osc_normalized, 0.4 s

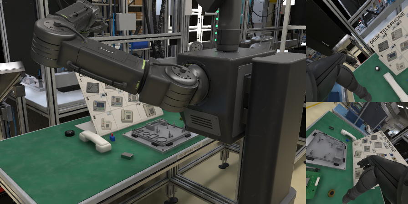R 479 -324 172, -1 0 -100, 50 87 0, 81, tips 13 -10 103, 18 89 104, 3 90 105, -11 90 102, -24 88 86. L 563 177 341, 0 0 -100, -100 0 0, 81, tips 13 10 103, 20 -89 104, 5 -90 105, -9 -33 60, -18 -32 58. Base. Camera -361 742 506, 66 -69 -29, -72 -69 0

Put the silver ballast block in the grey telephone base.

[0.000, 0.000, 0.000, 0.000, 0.000, 0.000, -1.00, 0.000, 0.000, 0.000, 0.000, 0.000, 0.000, 0.000, 0.000, 0.000, 0.000, 0.000, 0.000, 0.000, 0.000, 0.000, -0.033, -0.009, -0.034, 0.003, 0.003, -0.042, -0.68, 0.000, -0.067, 0.006, -0.001, 0.090, 0.007, 0.003, 0.075, 0.000, 0.000, 0.000, 0.000, -0.002, -0.003, -0.011, 0.000, 0.000, 0.000]
